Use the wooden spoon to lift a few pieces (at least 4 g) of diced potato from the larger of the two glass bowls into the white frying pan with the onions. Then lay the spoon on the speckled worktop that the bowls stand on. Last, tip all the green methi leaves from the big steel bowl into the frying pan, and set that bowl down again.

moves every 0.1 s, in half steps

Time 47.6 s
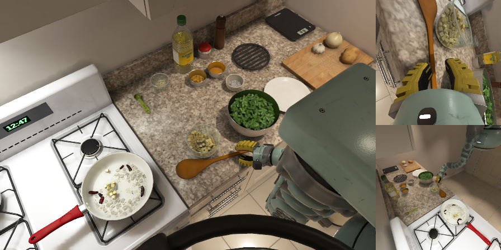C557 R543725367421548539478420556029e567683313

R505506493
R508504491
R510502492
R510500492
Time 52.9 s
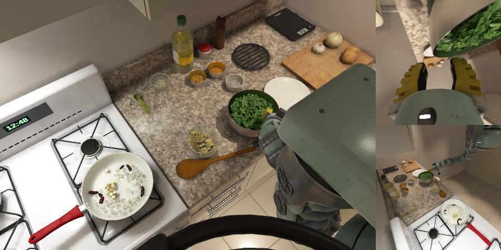C557 R574703389536562570420483557046e570670314

hold
hold
R500514500
R502528500
R502544500
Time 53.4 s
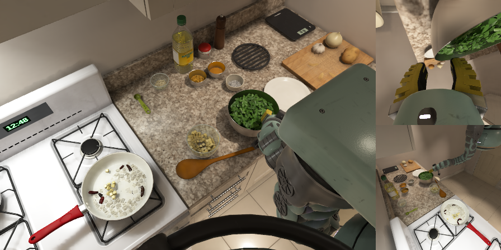C557 R575706389537562569420483557046e569671314

R502550500
R498548500
R500542500
R498530500
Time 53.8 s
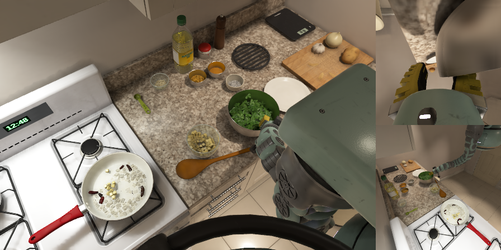C557 R575716389537562570420483557046e567676314

R500522500
R498512498
R500508500498500500460
R500502500500500498460
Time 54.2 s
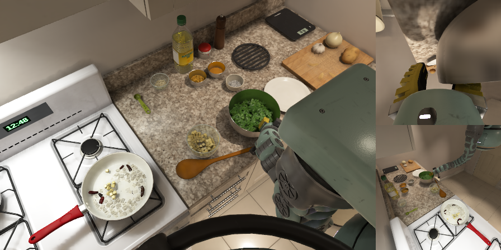C557 R575718389536562569420483557046e566677314

R500500502500500498460
hold
hold
R500502498500500500460
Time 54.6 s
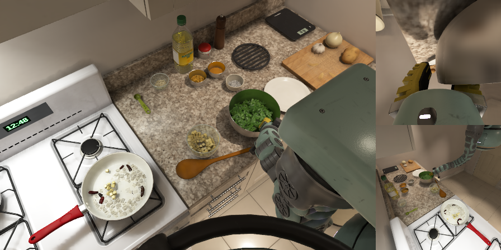C557 R575718389537562569420484557028e566677314

hold
hold
R500500500
hold
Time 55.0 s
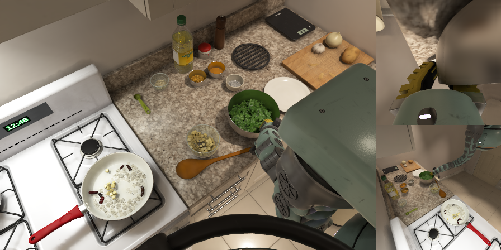C557 R575717390537562569420483557003e566677314

hold
hold
hold
hold
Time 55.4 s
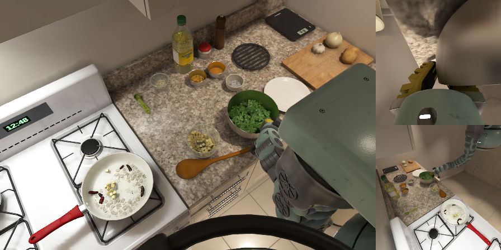C557 R575717390537562569420483557001e566677314

hold
R500494498
R500486498
R500472500
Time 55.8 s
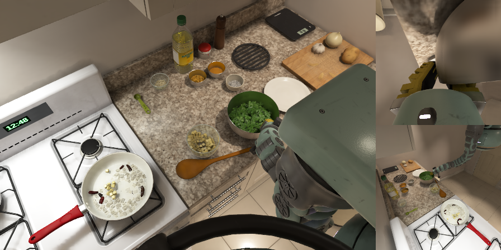C557 R575716389537563569420484557001e566676314

R500462502
R500448502
R499438504
R495428505504498503500
